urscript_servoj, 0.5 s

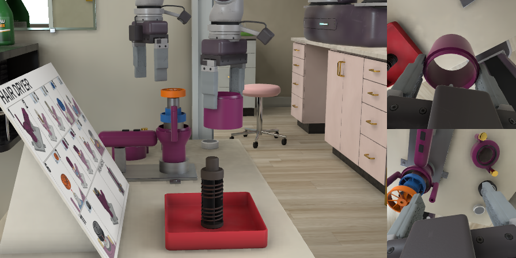R joints -11 47 13 83 1 37 -17, 513 -95 221, 0 1 -100, 46 -89 -1, 94. L joints -15 12 57 93 -1 16 -26, 364 109 187, 2 0 -100, -67 -74 -1, 79. Torso joints 819. Base. Camera 499 1253 361, -6 -98 -20, -100 7 0
servoj([-0.1980, 0.8135, 0.2328, 1.4506, 0.0195, 0.6407, -0.3009]) # right
rq_move(1) # right
servoj([-0.2612, 0.2172, 1.0009, 1.6190, -0.0212, 0.2879, -0.4567]) # left
rq_move(41) # left
set_torso([0.819])
set_base([0.000, 0.000, 0.0000])

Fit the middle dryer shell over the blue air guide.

servoj([-0.0300, 1.0976, 0.1959, 1.1848, 0.0061, 0.6513, -0.1698]) # right
rq_move(0) # right
servoj([-0.4106, 0.2865, 0.7710, 1.4349, -0.0140, 0.6431, -0.3463]) # left
rq_move(68) # left
set_base([0.000, 0.000, 0.0002])
